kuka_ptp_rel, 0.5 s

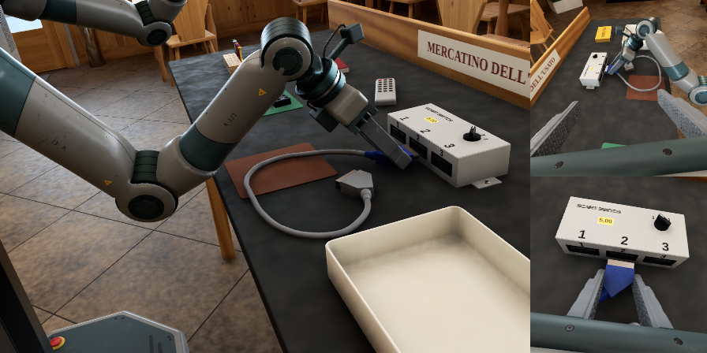R joints 30 -9 18 109 -6 -98 160, 714 -300 27, 62 0 -78, 0 -100 0, 46. L joints 56 32 -26 112 -89 85 -13, 600 78 284, 17 -81 -56, -97 -23 3, 128. Torso joints 707. Camera 367 -940 388, 17 87 -47, 95 -27 -14

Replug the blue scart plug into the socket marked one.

R: PTP_REL {A1 -1.07, A2 -3.85, A3 -4.44, A4 1.52, A5 -3.57, A6 0.78, A7 2.57}
R: GRIP(36.2)
L: PTP_REL {A1 0.11, A2 -0.02, A3 0.01, A4 -0.01, A5 0.05, A6 0.05, A7 0.08}
SET_torso({t1 -0.9})
